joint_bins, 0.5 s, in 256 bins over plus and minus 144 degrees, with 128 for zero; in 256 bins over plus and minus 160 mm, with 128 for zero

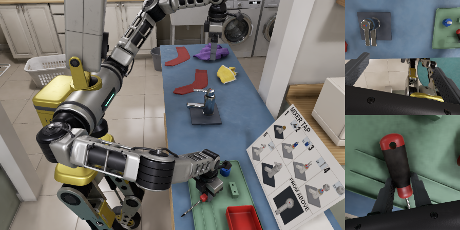R joints 94 14 -127 82 -80 52 13, 479 -67 28, 4 5 -100, 77 -64 0, 29. L joints -32 139 49 75 128 -105 23, 444 311 454, 0 0 -100, 0 -100 0, 110. Torso joints 452. Base. Camera 456 -670 882, -14 77 -62, 98 18 0

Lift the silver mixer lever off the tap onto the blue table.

132 130 130 131 130 131 128 0 128 128 128 128 128 128 128 255 128 128 128 128
